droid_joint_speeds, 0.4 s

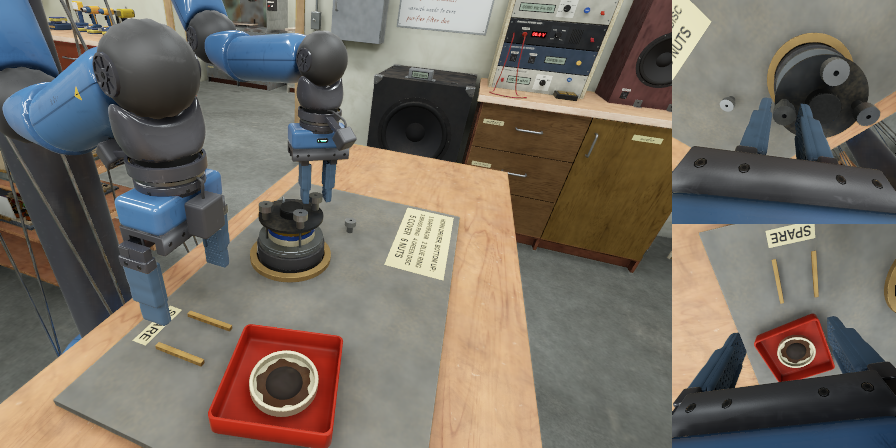R joints 25 10 103 0 -113 -16, 451 -386 1005, 0 0 -100, 16 99 0, 94. L joints -35 33 64 0 -98 152, 531 -99 989, 0 0 -100, -89 -45 0, 30. Torso joints 825. Base. Camera 655 -673 1287, -12 84 -52, 98 18 7

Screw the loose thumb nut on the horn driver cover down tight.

[0.00, 0.00, 0.00, 0.00, 0.00, 0.00, 0.00, 0.01, -0.02, 0.03, 0.01, 0.00, 0.60, 1.00, 0.000, 0.000, 0.000, 0.000]
